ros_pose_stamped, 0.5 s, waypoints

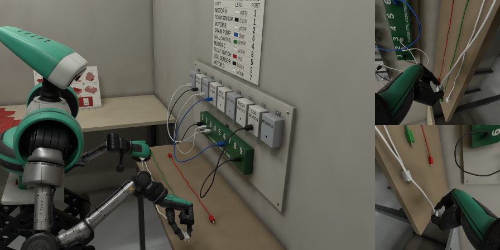R 426 -378 833, 10 -59 -80, 97 24 -6, 2, tips 17 34 124, 17 59 126, 6 45 63, -10 43 56, -22 41 51. L 401 165 842, 16 69 -70, -98 18 -5, 3, tips 15 -34 124, 16 -58 125, 7 -45 63, -10 -43 56, -22 -41 51. Base. Camera 143 -1232 1522, 30 89 -34, 95 -32 1
right_pose: {position: {x: 0.4255, y: -0.3780, z: 0.8326}, orientation: {x: 0.578, y: 0.753, z: -0.213, w: 0.230}}
right_gripper: {position: 0.0024}
right_thumb: {thumb_x: 0.0170, thumb_y: 0.0345, thumb_z: 0.1237}
right_index: {index_x: 0.0170, index_y: 0.0588, index_z: 0.1256}
right_middle: {middle_x: 0.0063, middle_y: 0.0449, middle_z: 0.0630}
right_ring: {ring_x: -0.0101, ring_y: 0.0429, ring_z: 0.0561}
right_little: {little_x: -0.0217, little_y: 0.0414, little_z: 0.0508}
left_pose: {position: {x: 0.4012, y: 0.1647, z: 0.8424}, orientation: {x: -0.600, y: 0.701, z: 0.228, w: 0.310}}
left_gripper: {position: 0.0027}
left_thumb: {thumb_x: 0.0149, thumb_y: -0.0340, thumb_z: 0.1239}
left_index: {index_x: 0.0157, index_y: -0.0581, index_z: 0.1254}
left_middle: {middle_x: 0.0069, middle_y: -0.0454, middle_z: 0.0632}
left_ring: {ring_x: -0.0101, ring_y: -0.0426, ring_z: 0.0560}
left_little: {little_x: -0.0217, little_y: -0.0412, little_z: 0.0513}
base: {forward: 0.0000, left: 0.0000, turn_left: 0.000}

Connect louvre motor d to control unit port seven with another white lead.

right_pose: {position: {x: 0.4447, y: -0.3999, z: 0.9120}, orientation: {x: 0.466, y: 0.846, z: -0.096, w: 0.242}}
right_gripper: {position: 0.0000}
right_thumb: {thumb_x: 0.0193, thumb_y: 0.0617, thumb_z: 0.1116}
right_index: {index_x: 0.0207, index_y: 0.0313, index_z: 0.1123}
right_middle: {middle_x: 0.0062, middle_y: 0.0449, middle_z: 0.0629}
right_ring: {ring_x: -0.0102, ring_y: 0.0431, ring_z: 0.0558}
right_little: {little_x: -0.0213, little_y: 0.0415, little_z: 0.0508}
left_pose: {position: {x: 0.3986, y: 0.0609, z: 0.8934}, orientation: {x: -0.483, y: 0.784, z: 0.141, w: 0.364}}
left_gripper: {position: 0.0000}
left_thumb: {thumb_x: 0.0188, thumb_y: -0.0621, thumb_z: 0.1119}
left_index: {index_x: 0.0218, index_y: -0.0299, index_z: 0.1124}
left_middle: {middle_x: 0.0068, middle_y: -0.0452, middle_z: 0.0634}
left_ring: {ring_x: -0.0102, ring_y: -0.0428, ring_z: 0.0556}
left_little: {little_x: -0.0213, little_y: -0.0412, little_z: 0.0514}
base: {forward: 0.0002, left: 0.0000, turn_left: 0.000}
